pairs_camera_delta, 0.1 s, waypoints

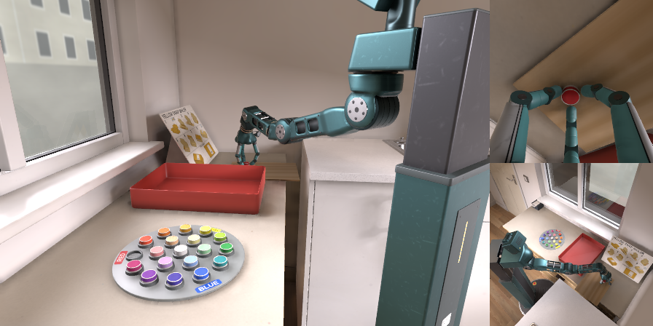R 5 -4 1439, 0 96 28, 34 26 -90, 37, tips 0 -27 152, 23 13 152, -23 13 152. Base. Camera 1239, -1 -96 -27

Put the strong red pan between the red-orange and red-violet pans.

position x=-1 y=-1 z=+1 rotation rx=+0.7 ry=-0.1 rz=+0.3 grip=-1 thumb thumb_x=+0 thumb_y=+1 thumb_z=-1 index index_x=-1 index_y=+0 index_z=-1 middle middle_x=+0 middle_y=+0 middle_z=+0 | base forward=+0 left=+0 turn_left=+0.0
